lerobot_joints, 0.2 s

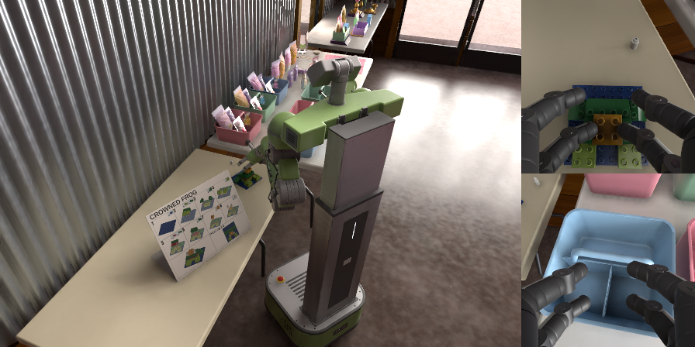R joints 38 -1 79 46 104 -147 87, 541 -353 225, 45 47 -76, 72 -69 0, 36, tips 18 -26 147, 18 26 147, -18 26 147, -18 -26 147. L joints -23 -50 77 89 125 101 -86, 483 138 104, 61 18 -77, 29 -96 0, 43, tips 18 29 146, 18 -29 147, -18 -18 145, -18 17 145. Torso joints 595. Base. Camera -924 959 1279, 67 -43 -60, -54 -84 1
{"right_j1.pos": 38.0, "right_j2.pos": -0.7, "right_j3.pos": 79.0, "right_j4.pos": 46.3, "right_j5.pos": 103.7, "right_j6.pos": -147.3, "right_j7.pos": 87.3, "right_grip.pos": 29, "right_thumb_x.pos": 18.4, "right_thumb_y.pos": -26.5, "right_thumb_z.pos": 146.8, "right_index_x.pos": 18.4, "right_index_y.pos": 25.9, "right_index_z.pos": 146.8, "right_middle_x.pos": -18.4, "right_middle_y.pos": 25.7, "right_middle_z.pos": 146.8, "right_ring_x.pos": -18.4, "right_ring_y.pos": -26.3, "right_ring_z.pos": 146.7, "left_j1.pos": -22.9, "left_j2.pos": -50.1, "left_j3.pos": 76.7, "left_j4.pos": 88.9, "left_j5.pos": 124.9, "left_j6.pos": 100.6, "left_j7.pos": -85.5, "left_grip.pos": 34, "left_thumb_x.pos": 18.4, "left_thumb_y.pos": 29.5, "left_thumb_z.pos": 146.4, "left_index_x.pos": 18.4, "left_index_y.pos": -29.5, "left_index_z.pos": 146.8, "left_middle_x.pos": -18.4, "left_middle_y.pos": -17.7, "left_middle_z.pos": 144.5, "left_ring_x.pos": -18.4, "left_ring_y.pos": 17.3, "left_ring_z.pos": 144.7, "t1.pos": 595.4, "forward.pos": 0.0, "left.pos": 0.0, "turn_left.pos": 0.0}

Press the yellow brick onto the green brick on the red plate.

{"right_j1.pos": 38.0, "right_j2.pos": -0.7, "right_j3.pos": 79.0, "right_j4.pos": 46.3, "right_j5.pos": 103.6, "right_j6.pos": -147.3, "right_j7.pos": 87.3, "right_grip.pos": 29, "right_thumb_x.pos": 18.4, "right_thumb_y.pos": -26.4, "right_thumb_z.pos": 147.2, "right_index_x.pos": 18.4, "right_index_y.pos": 26.2, "right_index_z.pos": 146.8, "right_middle_x.pos": -18.4, "right_middle_y.pos": 26.0, "right_middle_z.pos": 146.9, "right_ring_x.pos": -18.4, "right_ring_y.pos": -26.7, "right_ring_z.pos": 146.7, "left_j1.pos": -23.0, "left_j2.pos": -50.2, "left_j3.pos": 76.8, "left_j4.pos": 89.0, "left_j5.pos": 124.8, "left_j6.pos": 100.8, "left_j7.pos": -85.5, "left_grip.pos": 34, "left_thumb_x.pos": 18.4, "left_thumb_y.pos": 29.8, "left_thumb_z.pos": 147.1, "left_index_x.pos": 18.4, "left_index_y.pos": -29.8, "left_index_z.pos": 146.9, "left_middle_x.pos": -18.4, "left_middle_y.pos": -2.8, "left_middle_z.pos": 138.7, "left_ring_x.pos": -18.4, "left_ring_y.pos": 2.4, "left_ring_z.pos": 138.8, "t1.pos": 595.4, "forward.pos": 0.0, "left.pos": -0.1, "turn_left.pos": 0.0}
